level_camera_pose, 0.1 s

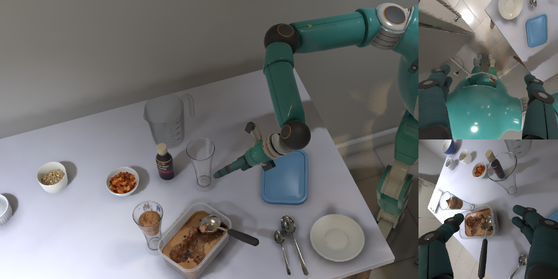R -28 1455 1018, -67 73 12, 61 46 64, 87, tips 0 -53 146, 12 51 147, -12 51 147. L 486 1214 1089, 1 100 1, -88 0 47, 126, tips 0 75 145, 12 -74 147, -12 -74 147. Camera 2443, -5 79 61, 100 6 0
R493864504433573512561546564087t500500500i500500500m500500500 L621803522501600501412500547126t500500500i500500500m500500500

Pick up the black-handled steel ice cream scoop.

R494870501426566516563557554087
